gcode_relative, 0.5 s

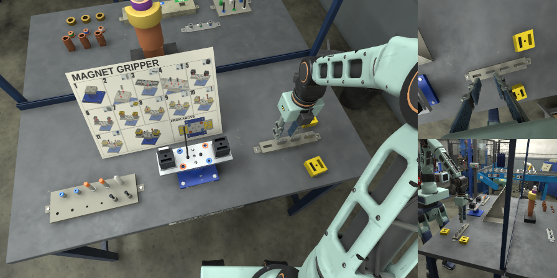R 485 -89 96, -1 1 -100, 24 -97 -1, 37. Base. Camera 87 145 824, 46 1 -89, 1 -100 0

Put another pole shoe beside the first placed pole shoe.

G91 G1 X0.9 Y-8.4 Z-46.6 A0.0 B0.0 C0.0 S36.6
